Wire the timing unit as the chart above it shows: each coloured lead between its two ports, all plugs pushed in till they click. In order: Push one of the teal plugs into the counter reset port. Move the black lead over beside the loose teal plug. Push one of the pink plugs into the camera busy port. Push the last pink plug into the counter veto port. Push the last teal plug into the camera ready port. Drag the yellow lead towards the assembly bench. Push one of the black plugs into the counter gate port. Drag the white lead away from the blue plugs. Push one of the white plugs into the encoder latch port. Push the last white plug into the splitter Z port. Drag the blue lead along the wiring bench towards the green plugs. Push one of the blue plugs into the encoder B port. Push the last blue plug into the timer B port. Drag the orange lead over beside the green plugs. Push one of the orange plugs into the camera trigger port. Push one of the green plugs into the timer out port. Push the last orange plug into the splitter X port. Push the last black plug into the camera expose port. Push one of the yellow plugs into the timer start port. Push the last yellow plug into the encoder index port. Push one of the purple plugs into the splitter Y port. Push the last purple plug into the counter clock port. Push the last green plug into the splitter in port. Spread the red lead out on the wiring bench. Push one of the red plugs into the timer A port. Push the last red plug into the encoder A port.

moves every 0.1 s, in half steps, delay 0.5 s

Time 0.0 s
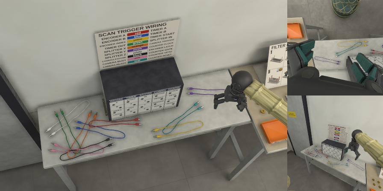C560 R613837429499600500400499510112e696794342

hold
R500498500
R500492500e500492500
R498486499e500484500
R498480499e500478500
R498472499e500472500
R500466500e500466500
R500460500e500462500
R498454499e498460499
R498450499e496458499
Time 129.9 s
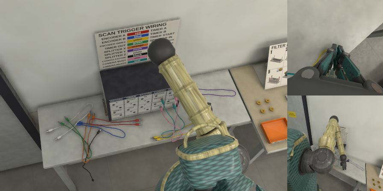C560 R600918448517597517570500429003e529760452

R510410528e598386440
R513410525e606392432
R511410520e615400426
R509412517e619410419
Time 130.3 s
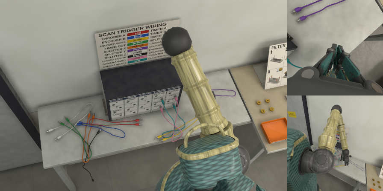C560 R601898457517597517570500429003e544732443

R510410516501500498500e612420413
R507400512e605424396
R508394507e579434390
R505392504e566446386
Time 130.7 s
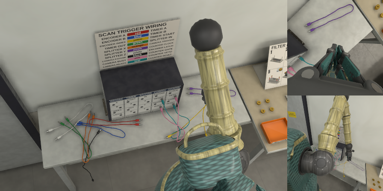C560 R604878462517597517571500429003e568707428

R501392504e539454386
R499408502e473468404
R498424499e425480423
R496432501e415490434
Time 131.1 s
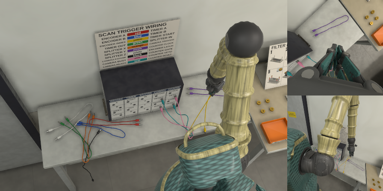C560 R606857465517597517571500429003e589691407

R498440501e426496446
R500454500e447498461
R502478499e472500481
Re490502497
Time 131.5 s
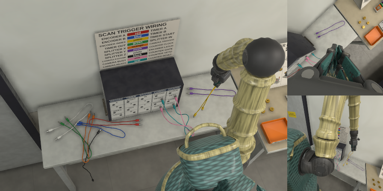C560 R607836465517597517571500429003e587684384

R499500502
hold
hold
hold
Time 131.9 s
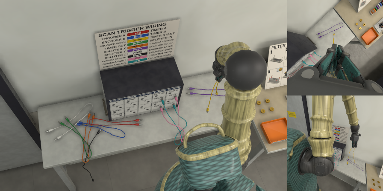C560 R606826465517597517571500429003e576683375

hold
hold
hold
hold
